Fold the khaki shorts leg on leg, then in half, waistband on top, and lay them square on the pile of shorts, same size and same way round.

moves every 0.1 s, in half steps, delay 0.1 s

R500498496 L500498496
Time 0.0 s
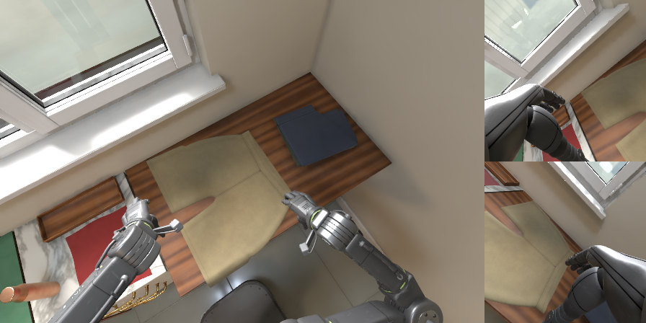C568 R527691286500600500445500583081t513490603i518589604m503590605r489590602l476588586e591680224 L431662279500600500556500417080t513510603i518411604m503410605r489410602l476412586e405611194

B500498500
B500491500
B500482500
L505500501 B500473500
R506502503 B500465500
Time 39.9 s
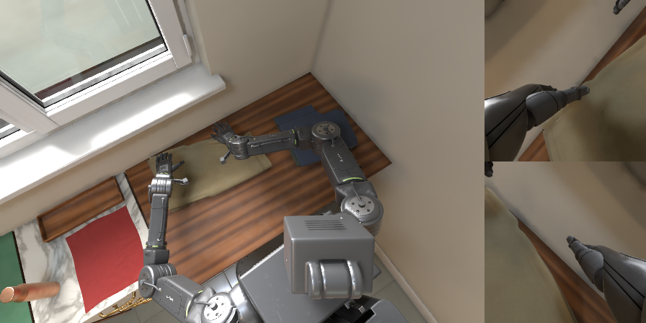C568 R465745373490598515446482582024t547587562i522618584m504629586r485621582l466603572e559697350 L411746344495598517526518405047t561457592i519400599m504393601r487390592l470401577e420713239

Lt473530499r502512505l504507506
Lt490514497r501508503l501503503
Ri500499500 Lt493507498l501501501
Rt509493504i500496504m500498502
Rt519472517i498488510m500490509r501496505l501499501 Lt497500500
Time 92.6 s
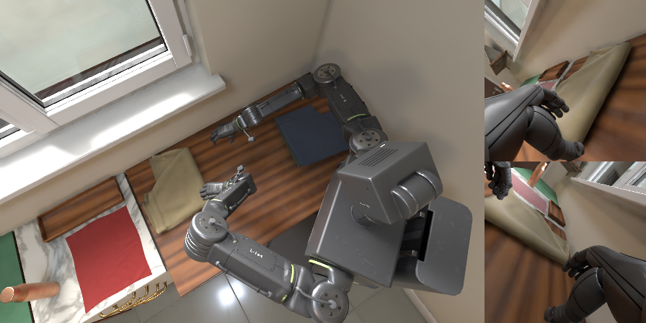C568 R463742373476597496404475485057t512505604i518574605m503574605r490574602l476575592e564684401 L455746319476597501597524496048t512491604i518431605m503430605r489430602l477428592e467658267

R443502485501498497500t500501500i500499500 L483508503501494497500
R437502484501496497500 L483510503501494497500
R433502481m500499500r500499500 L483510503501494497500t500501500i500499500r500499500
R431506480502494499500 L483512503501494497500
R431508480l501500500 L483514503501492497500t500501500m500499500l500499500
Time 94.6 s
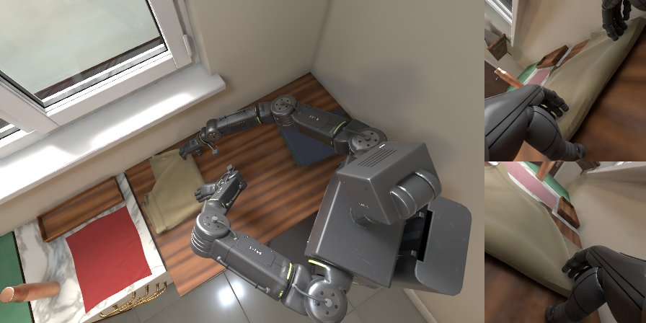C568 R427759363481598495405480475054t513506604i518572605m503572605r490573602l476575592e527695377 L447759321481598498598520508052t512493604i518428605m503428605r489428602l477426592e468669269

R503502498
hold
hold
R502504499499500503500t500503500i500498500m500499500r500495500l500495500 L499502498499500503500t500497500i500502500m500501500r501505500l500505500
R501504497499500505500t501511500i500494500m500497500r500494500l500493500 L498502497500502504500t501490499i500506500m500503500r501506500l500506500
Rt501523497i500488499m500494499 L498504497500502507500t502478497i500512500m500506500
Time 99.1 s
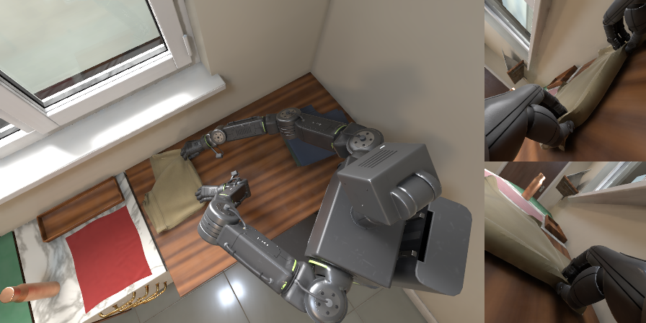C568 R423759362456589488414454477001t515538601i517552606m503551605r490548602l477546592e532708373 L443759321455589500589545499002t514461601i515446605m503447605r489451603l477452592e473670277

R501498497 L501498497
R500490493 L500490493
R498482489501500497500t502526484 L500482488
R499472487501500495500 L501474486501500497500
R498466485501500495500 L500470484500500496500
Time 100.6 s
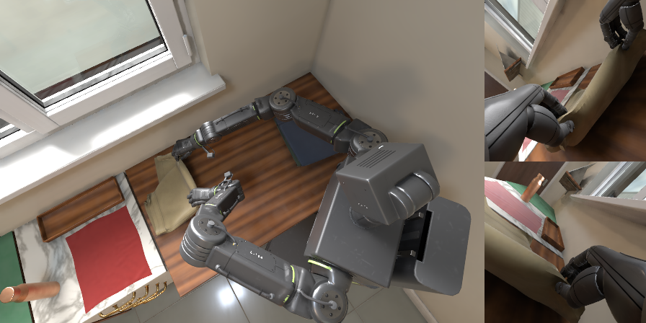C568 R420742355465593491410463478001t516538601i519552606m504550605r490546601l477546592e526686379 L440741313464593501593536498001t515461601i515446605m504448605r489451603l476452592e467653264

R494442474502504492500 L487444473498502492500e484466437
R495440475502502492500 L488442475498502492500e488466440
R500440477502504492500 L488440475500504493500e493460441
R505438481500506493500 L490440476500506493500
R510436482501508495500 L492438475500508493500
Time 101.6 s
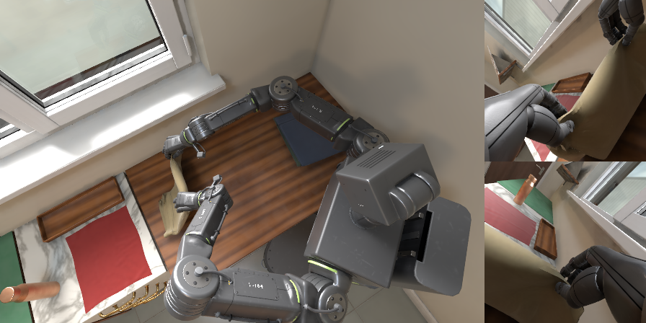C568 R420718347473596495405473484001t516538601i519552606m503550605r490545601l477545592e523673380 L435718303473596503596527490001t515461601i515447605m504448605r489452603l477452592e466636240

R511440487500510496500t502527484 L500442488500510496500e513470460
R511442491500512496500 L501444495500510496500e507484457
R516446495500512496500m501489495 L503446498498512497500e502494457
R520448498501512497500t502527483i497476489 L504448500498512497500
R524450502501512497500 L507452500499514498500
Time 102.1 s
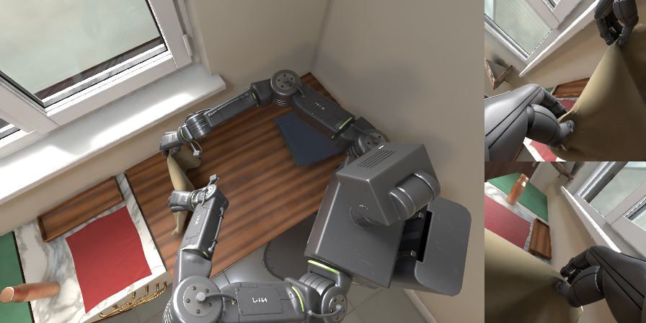C568 R422707345476597498403476492001t516538602i519552606m503550605r490545601l477545592e523666380 L435707301477597504596524483001t515461601i515447605m504448605r489452603l477452592e468630231

R529452506501514497500e513468511 L508454502499514498500e503498466
R533456509501512497500e516468511 L509456504501512497500e500506468
R534460510501512497500 L509458504501512497500e500506472
R532462511501510497500 L509462504501510497500l500501500
R529466511499510498500 L510464506499510498500
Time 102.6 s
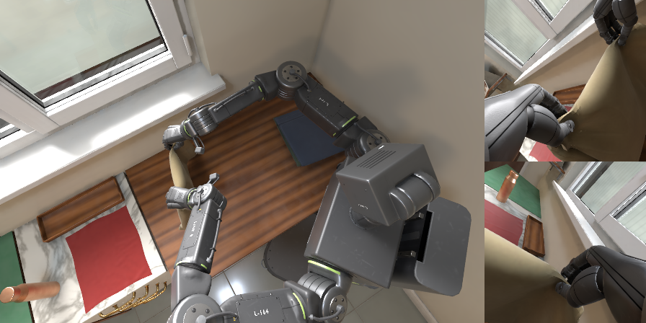C568 R427698347478598500402478500001t515538602i518553606m503549605r490545601l477545592e527659383 L436698302479598506594522475001t515461601i515447605m504448605r489452603l477452592e469629224

R528468512499508498500 L512468505499508498500m500511495
R525474511499508498500 L510472506500508500500t502476485
R517480506 L509482504
hold
hold
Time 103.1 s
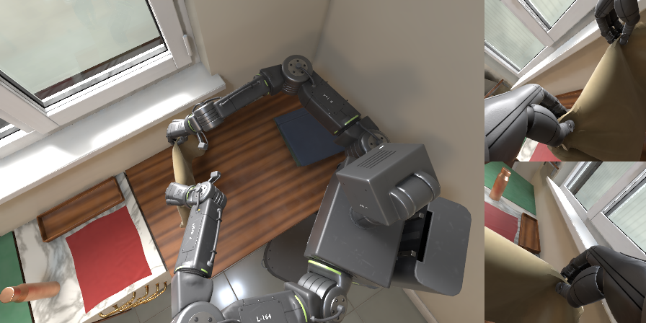C568 R432693349479598501402479505001t515538602i518553606m503549605r490545601l477545592e530656385 L438693303480598507593521470001t515461601i515447605m504448605r490452603l476453592e470628221

hold
Lr500503499
hold
hold
hold
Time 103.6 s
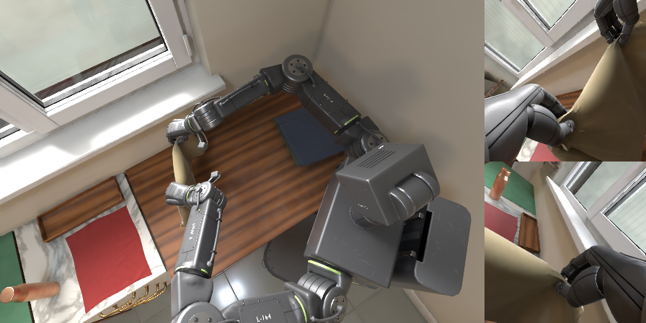C568 R432693349479598501402479506001t515538602i518553606m503549605r490545601l477545592e530656385 L438693303480598507593521469001t515461601i515447605m504448605r489453603l476453592e470628221

R503498501
hold
hold
hold
hold
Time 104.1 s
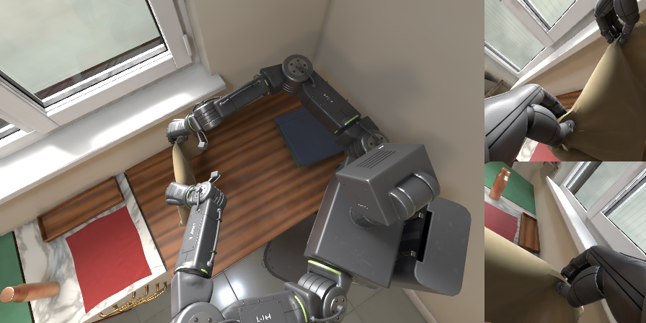C568 R432693349479598501402479505001t515538602i518553606m503549605r490545601l477545592e530656385 L438693303480598507593521469001t515461601i515447605m504448605r489453603l476453592e470628221

hold
hold
hold
hold
hold
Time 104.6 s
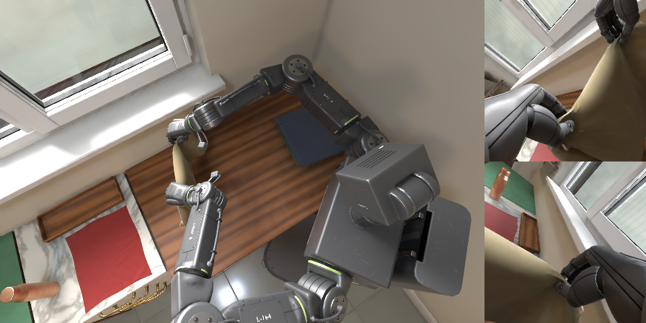C568 R432693349479598501402479505001t515538602i518553606m503549605r490545601l477545592e531656385 L438693303480598507593521469001t515461601i515447605m504448605r489453603l476453592e470628221

hold
hold
hold
hold
B500501498
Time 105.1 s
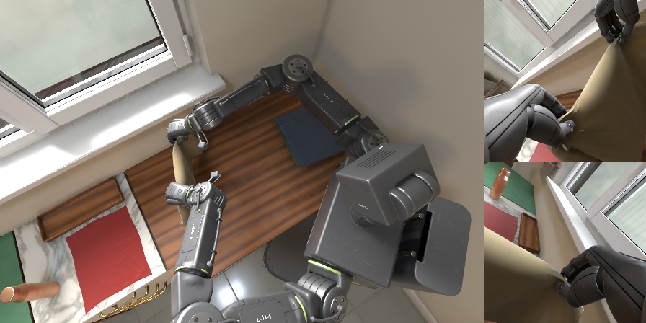C568 R432693349479598501402479505001t515538602i518553606m503549605r490545601l477545592e531656385 L438693303480598507593521469001t515461601i515447605m504448605r489453603l476453592e470628221

B498505489
B495510475
B492516460
B490522448
L504496495 B489526438
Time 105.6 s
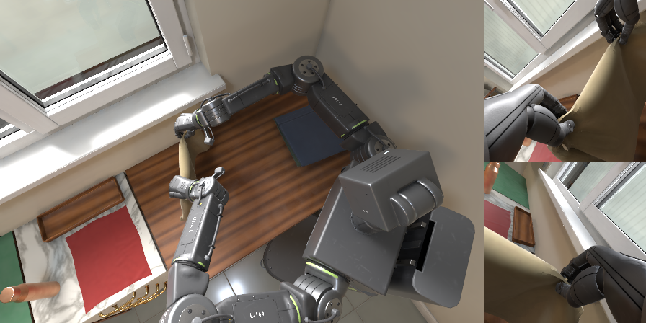C568 R439693356479598502403479514001t515538602i518553606m503549605r490545601l477545592e538656384 L441693310481598508590521461001t515461601i515447605m504448605r489453603l476453592e467628224

B488529431
R501498497 B487531427
Li502523491 B487532426
B487530428
B488528434
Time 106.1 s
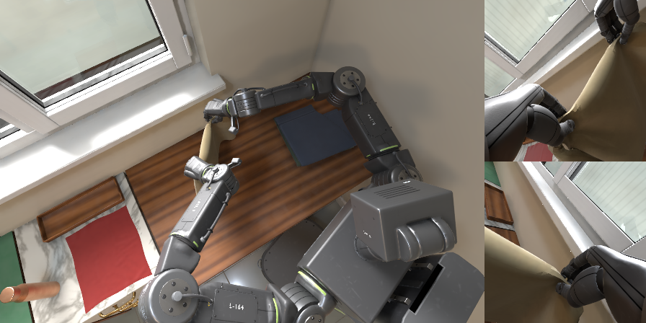C568 R464693370480598508410479539001t514538602i518552606m503549605r490545601l477545592e566656372 L453693325483598513577521439001t516461601i514447605m504449605r489453602l476453592e457628236

Lm500511495 B490524443
B492519454
Lt502475485 B494513468
Lr500502500 B496507482
Lm501511495l500501500 B499504491
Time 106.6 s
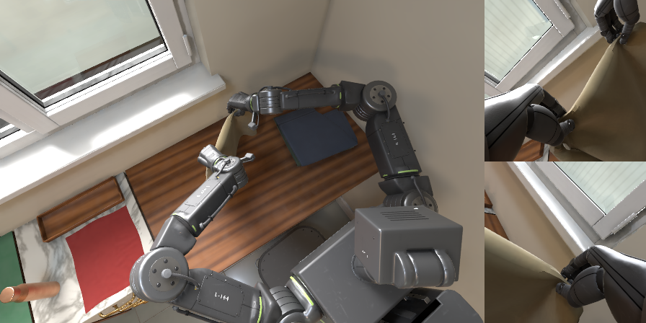C568 R481693376482598511418479554001t514538602i518552606m503550605r490545601l477545592e584656359 L464693333486598516565521427000t516460601i513447606m503449605r489454602l476453592e451628246

Li503524490 B501505487
B502510473
Lt501475484 B503515458
B504519446
Lm501511495r500502499 B505523437
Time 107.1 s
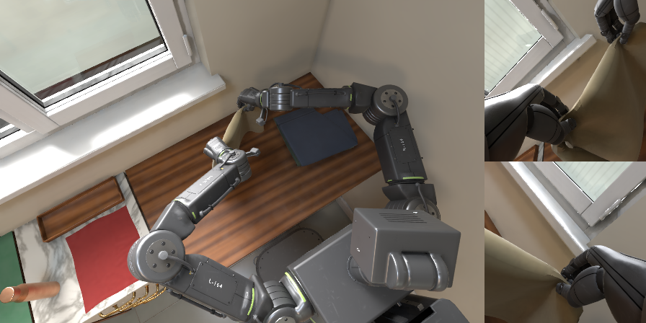C568 R491693382483598513424479561001t514538602i518552606m503550605r490545601l477545592e591656355 L469693341487598517557521421000t519460601i518447606m503450605r489454603l476454592e448628254

B505525430
B506526427
B506526427
B505526430
B505523436
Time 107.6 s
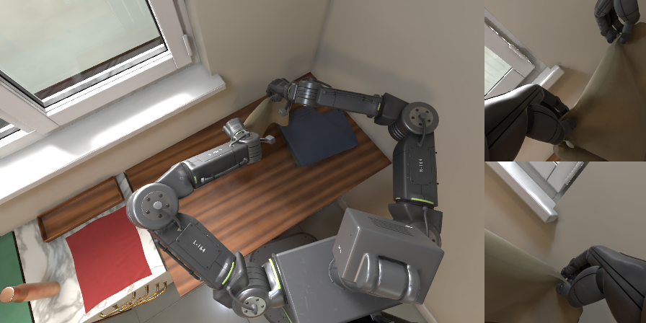C568 R518693392487598517442479579001t514538602i518552606m503550605r490545601l477545592e607656340 L486693358492598520535521409000t519460601i518447606m503450605r489455602l476454592e443628279

B504520445
Ll500501500 B503515456
Rl500499500 B502510470
B501505485
hold
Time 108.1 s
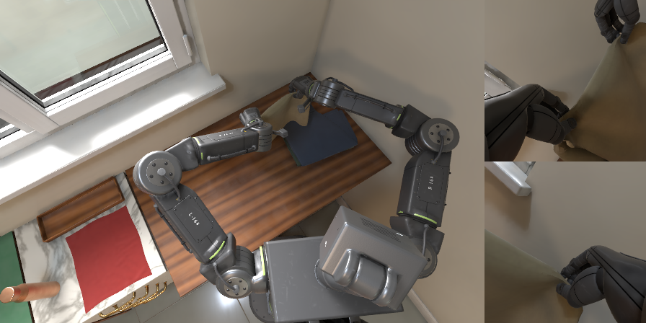C568 R535693394490598519456479587001t514538602i518552606m503550605r490545601l477545592e616656327 L498693366496598521520521404000t520460601i518447606m503451605r489456602l476455592e443628297

hold
hold
hold
hold
hold
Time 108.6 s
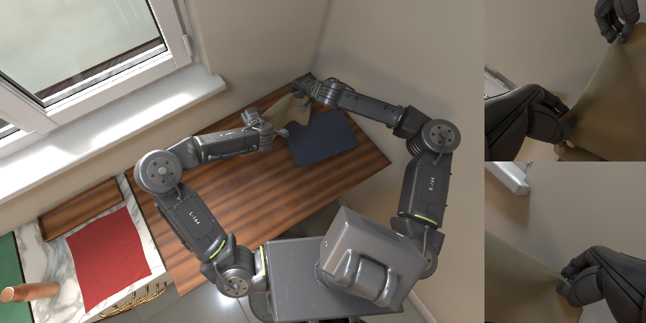C568 R536693394490598519456479588001t514538602i518552606m503550605r490545601l477544592e616656326 L499693366496598521519521404000t520460601i518447606m503451605r489456602l476455592e444628298

hold
hold
hold
hold
hold
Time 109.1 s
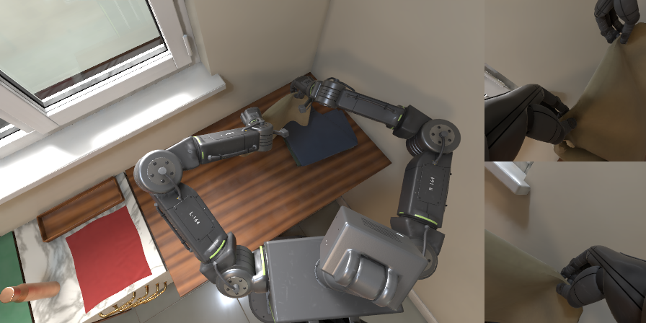C568 R536693394490598519456479588001t514538602i518552606m503550605r490545601l477544592e616656326 L499693366496598521519521404000t520460601i518447606m503451605r489456602l476455592e444628298

hold
hold
hold
hold
hold
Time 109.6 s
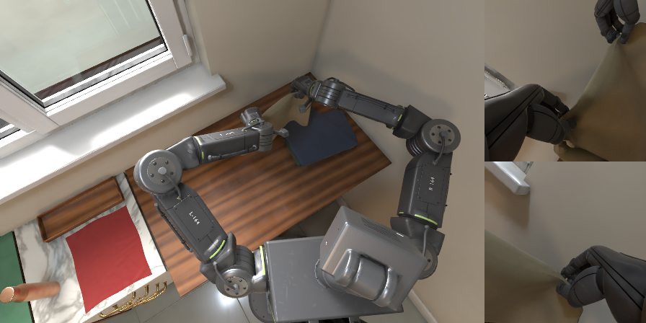C568 R536693394490598519456479588001t514538602i518552606m503550605r490545601l477544592e616656326 L499693366496598521519521404000t520460601i518447606m503451605r489456602l476455592e444628298

hold
hold
hold
hold
hold
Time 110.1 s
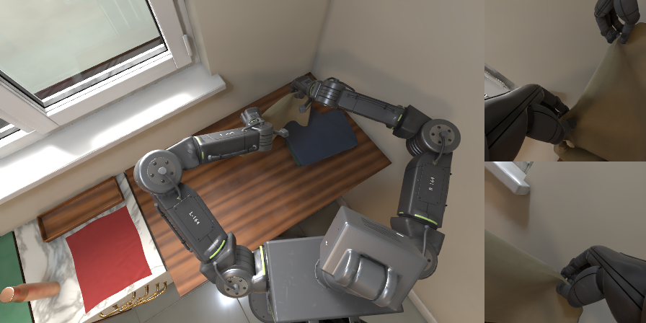C568 R536693394490598519456479588001t514538602i518552606m503550605r490545601l477544592e616656326 L499693366496598521519521404000t520460601i518447606m503451605r489456602l476455592e444628298

hold
hold
hold
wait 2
R507498508503502501500 L505496509503502501500
R513496518 L510496522
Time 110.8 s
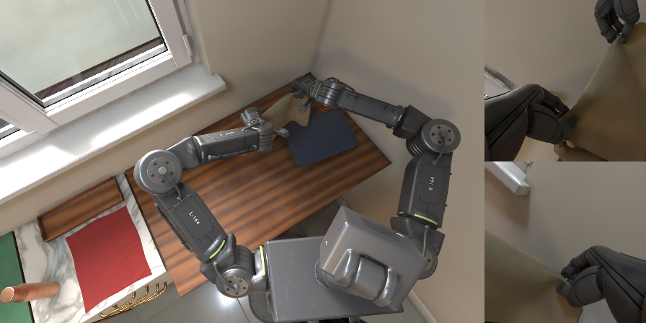C568 R536693394490598519456479588001t514538602i518552606m503550605r490545601l477544592e616656326 L499693366496598521519521404000t520460601i518447606m503451605r489456602l476455592e444628298

R522496529505504501500 L516496535505504501500
R526496536506506503500 L520496542505506501500
R530496540506508503500 L524496549507508500500
R533494544508508502500 L527496554509508499500
R537494548509510504500 L530496559510508501500e534514531
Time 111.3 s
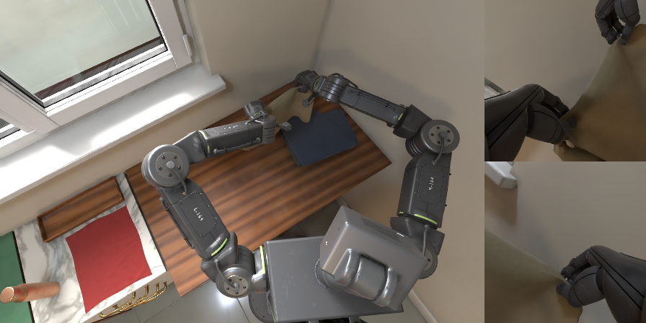C568 R540692401490597522460475588001t514538602i518552606m503550605r490545601l477544592e616657327 L502692375496597524516524404000t520460601i518447606m503451605r489456602l476455592e447629301

R539496551509510504500 L532496562512510500500e540514532
R543498554509510504500 L534496566512510500500e543516533
R546498554511510503500 L536496569512510500500e544520535
R547496556511510503500 L537496571512510500500e546526535
R549496555511510503500 L540496572513510502500e548528534
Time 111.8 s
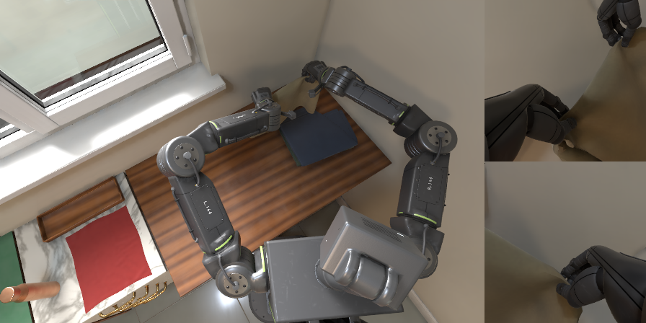C568 R548692413489595529466469589001t514538602i518552606m503550605r490545601l477544592e616659327 L509692389497595531509531405000t520460601i518446606m503451605r489456602l476455592e454632307

R550498554512512505500 L539498570513510502500e548532534
R551498551514512504500 L541498569514512501500e550532533
R550502550514512504500 L540500567516512500500
R548502546515512503500 L539504563515512498500
R546506543515512503500 L537506559515512498500
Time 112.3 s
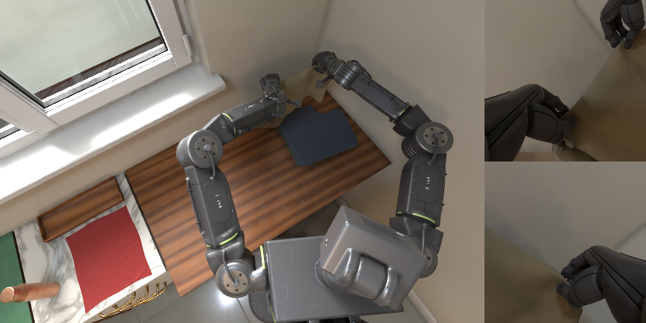C568 R558692425489592537474461588001t513538602i518552606m503550605r490545601l477544592e616661327 L517692404499592538502539408000t520460601i518446606m503451605r489456602l476455592e464637314

R544510539514512504500 L537508555515512498500e534560531
R541510534513510502500 L533510552516510500500e529568529
R536510530511510503500 L530512547513508499500e527570526
R531510526510508501500 L526510540512508500500i498525489
R528510521510508501500 L524510532511508498500
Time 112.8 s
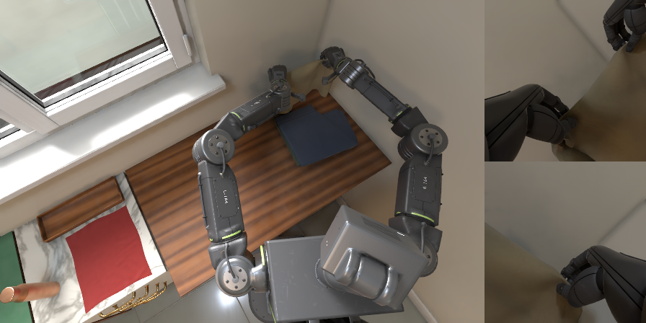C568 R567694433490588545481453586001t513538602i518552606m503550605r490545601l477544592e615665328 L524694415502589546496546411000t520460601i518446606m503451605r489456602l476455592e470648319

R520512511 L516514519
R513518502 L510518506
R508522493 L504522495
R505524488 L503524489
R505526485 L505526485
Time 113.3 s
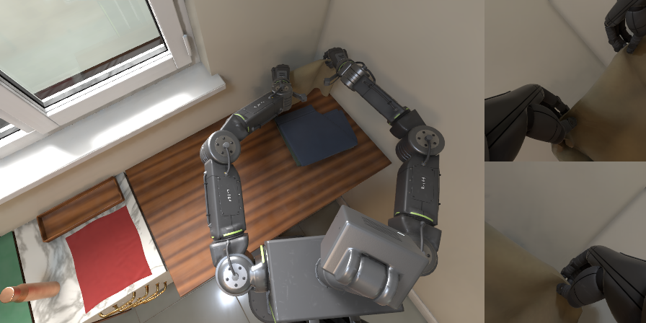C568 R570698436491587549484450585001t513538602i518552606m503550605r490545601l477544592e615668328 L527698419504587549493550413000t520460601i519446606m503451605r489456602l476455592e474654321

R506528483 L507528484
R508528482 L508528482
R510528478e517514493 L508528479
R511528475e520512491 L511528475
R511526471 L512528472
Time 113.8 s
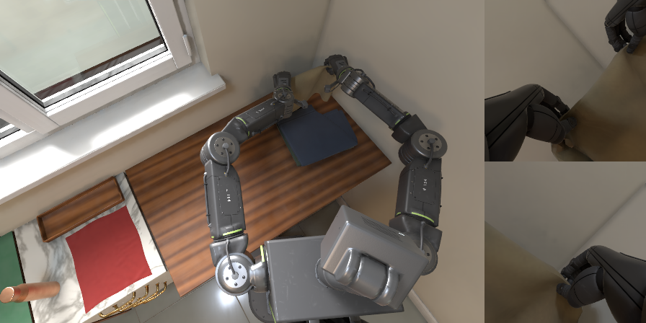C568 R572704433491587549484450585001t513538602i518552606m503550605r490545601l477544592e618672326 L529704416504587550493550414000t520460601i519446606m503451605r489456602l476455592e473657322

R515526466 L516526468
R515526463 L515526463e504506502
R518524459 L518524459e501508502
R517522458 L519524457e501508502
R518520455 L518520455e501506502
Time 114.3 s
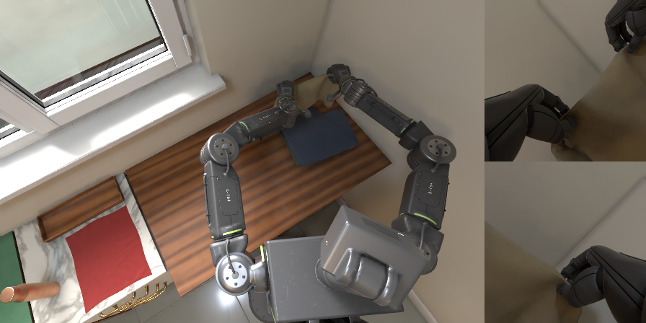C568 R575710426491587549484450585001t513538602i518552606m503550605r490545601l477544592e625674323 L532710410504587550493550414000t520460601i519446606m503451605r489456602l476455592e473659322

R518518452 L518518452498500501500
R519516449498500501500 L517516450
R521516448497500499500 L519516449
R519518449 L519518449497500499500
R517520450497500499500 L519520449
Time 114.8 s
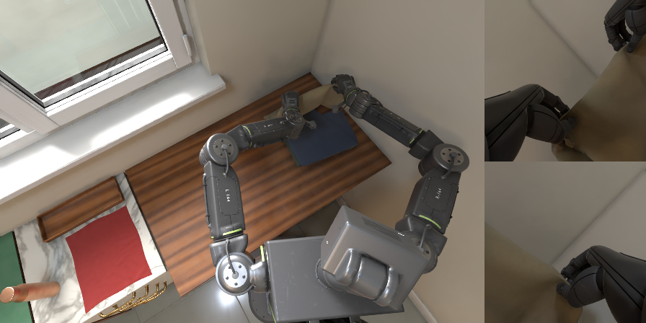C568 R580714417491587548484451585001t513538602i518552606m503550605r490545601l477544592e634677317 L537714400503587549493549413000t520460601i519446606m503451605r489456602l476455592e472660322

R517522450 L517522450497500499500
R517524450497500499500 L517524453e508508502
R517528453 L517528453497500499500
R515530454497500499500 L517530453496500500500
R516532456496500500500 L516532456
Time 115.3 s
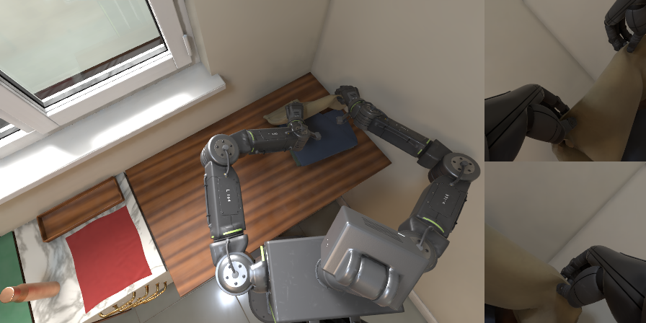C568 R584719408491588547484452586001t513538602i518552606m503550605r490545601l477544592e641680311 L541719391504588548494548412000t520460601i519446606m503451605r489456602l476455592e472661322

R516532456 L516532456
R514532457497500499500 L514532457498500501500
R514532457497500499500 L514534457496500500500e515514503
R513532460497500499500e515504482 L513532460
R513532460497500499500e515502482 L513532460
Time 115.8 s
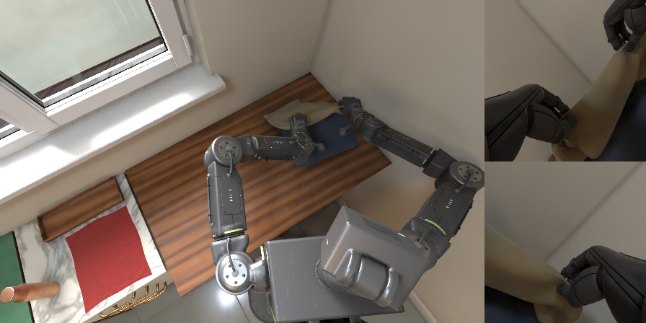C568 R587726400491589545484454587001t513538602i518552606m503550605r490545601l477544592e646682306 L544726383503589546494546411000t520460601i519446606m503451605r489456602l476455592e474665323

R513530462497500499500e516504479 L513530462498500501500
R513530462497500499500 L513530462
R512528465497500499500 L512528465497500499500
R512528465497500499500 L512528465497500499500
R510526466 L510526466
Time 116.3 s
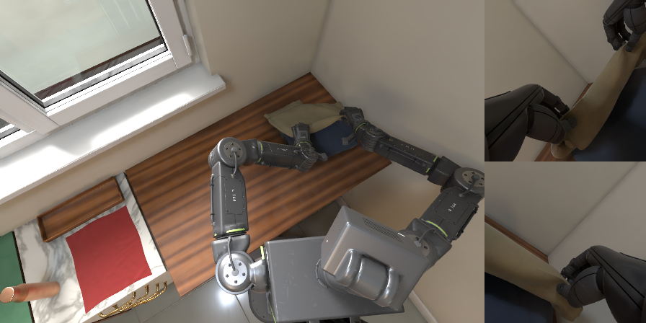C568 R590733392492589544484455588001t513538602i518552606m503550605r490545601l477544592e649683301 L547732376503590544494544411000t520460601i519446606m503451605r489456602l476455592e477668323

R509524467497500499500 L510526469498500501500
R509522472 L509524472498500501500
R507522473497500499500 L507524473
R508520474 L507522473497500499500
R506520475497500499500 L506518475
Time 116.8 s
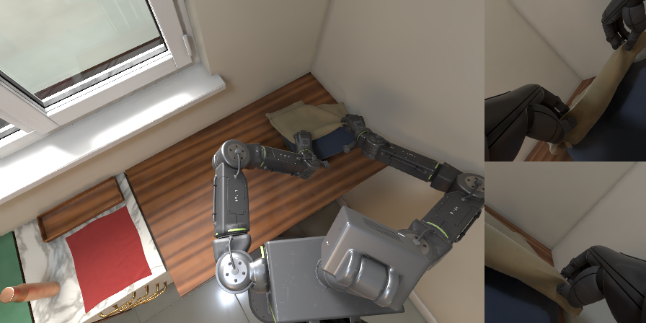C568 R592738387492590543483457589001t513538602i518552606m503550605r490545601l477544592e652685297 L549738370503590543493543410000t520460601i519446606m503451605r489456602l476455592e479672323

R507518477 L507518477
R505516481 L507516480
R503512485 L504510486
hold
hold
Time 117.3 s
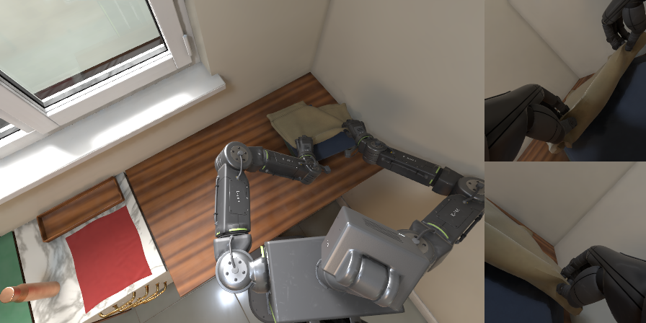C568 R594742383492591542483458589001t513538602i518552606m503550605r490545601l477544592e653686295 L551742367503590542494543410000t520460601i519446606m503451605r489456602l476455592e481676323

hold
L498498497
hold
hold
hold
L496498498
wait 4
R500500496 L500502496e507498500
R500504493 L500506493
R503510489 L503510489
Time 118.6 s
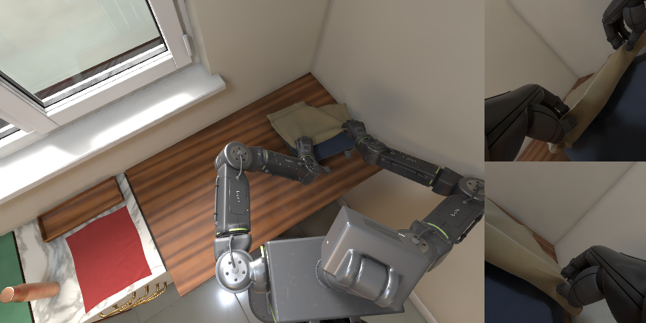C568 R594742383492591542483458589001t513538602i518552606m503550605r490545601l477544592e653686294 L551742366503591542494542410000t520460601i519446606m503451605r489456602l476455592e481676323

R504512486 L504512486
R503514485 L504516484
R504516484 L506518483
R505518481 L505518481t498475484
R507520480 L505518481
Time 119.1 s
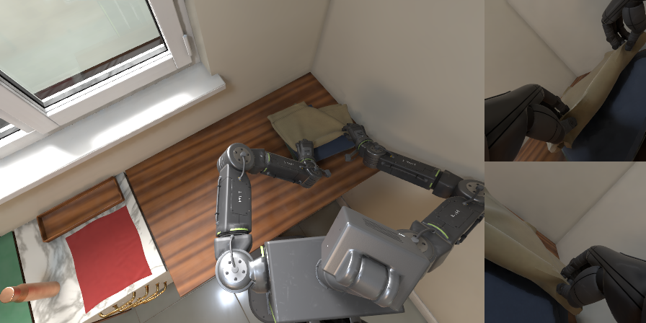C568 R595745381492591542483458589001t513538602i518552606m503550605r490545601l477544592e654687293 L552745364503591542494542410000t520460601i519446606m503451605r489456602l476455592e482678323

R507520480 L507518480
R507520480 L507520480
R507518480 L507518480
R506518478 L506518478e515510498
R507516480 L505516481e518506499
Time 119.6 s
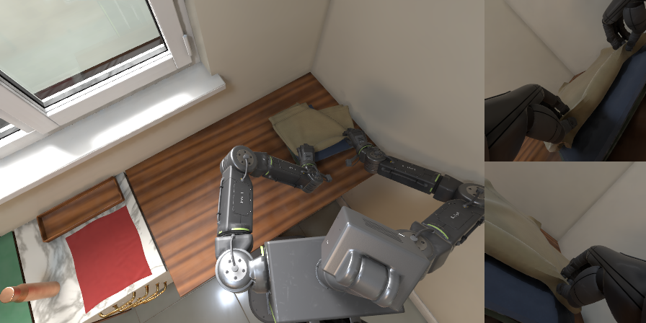C568 R597750377492590542483457589001t513538602i518552606m503550606r490545601l477544592e654689291 L553749360503590542494543410000t521460601i519446606m503451605r489456602l476455592e484681322

R505514481 L505514481e516500500
R504514484t504528483 L504512484e516498500
R504512486 L504512486m501511495e519492501
R503510489 L501508490
Ri498475489 L500506493
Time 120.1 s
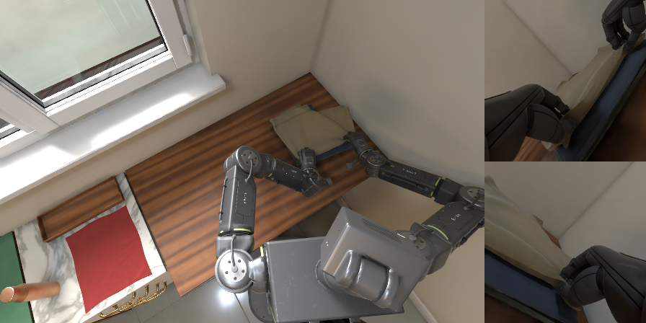C568 R598752374492590542483457589002t513537602i518552606m503551606r490547601l477544592e655689289 L554752358503590543494543410000t521460601i519446606m502450606r489455602l476455592e488681322

Rt505529482m501487494r500497499
hold
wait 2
R500506496 L502502492e507494500
R500504493 L503500489e514486501
R500500493 L504498486e522478501
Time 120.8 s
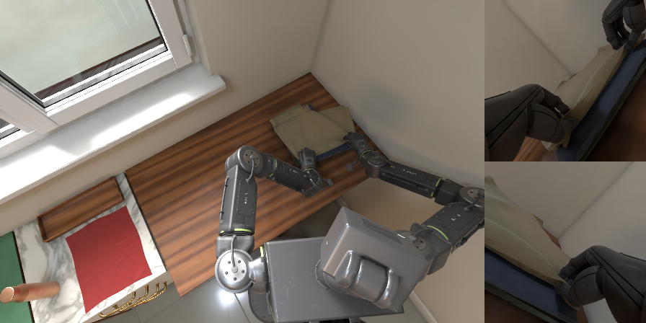C568 R598752374492590543483457589002t513537602i519552606m503551606r490547601l477544592e656689288 L555752357503590543494543410000t521460601i519446606m502450606r489455602l476455592e489680322

R502498492 L504496486e522472501
R502496492 L504494486e523474500
R500496493 L502494487e519472501
R500496493495500499500t503522488i497481492m501489495r500498499l500501500 L501496490494500501500t496482490i498521492m501509496r501500500l500499500e507484500
R499498494490500499500t500505498i498491497m501495498r500502500l500505500 L499496491489500502500t493499500i498511497m501503499r500496500l500495500e494496501
